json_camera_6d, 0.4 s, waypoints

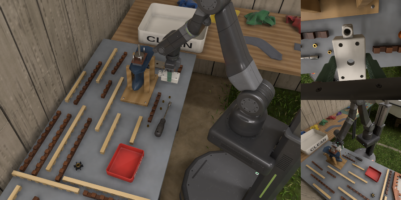R 107 -130 1484, 0 67 74, 28 -71 64, 56. Base. Camera 1115, 0 -67 -74
{"arm": {"position": [0.107, -0.130, 1.484], "rotation": [-0.960, -0.206, 0.188, 0.279, -0.712, 0.645], "gripper": 0.056}, "base": [0.000, 0.000, 0.000]}

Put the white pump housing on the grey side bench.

{"arm": {"position": [0.107, -0.089, 1.529], "rotation": [-0.964, -0.198, 0.179, 0.267, -0.715, 0.646], "gripper": 0.045}, "base": [0.000, 0.000, 0.000]}
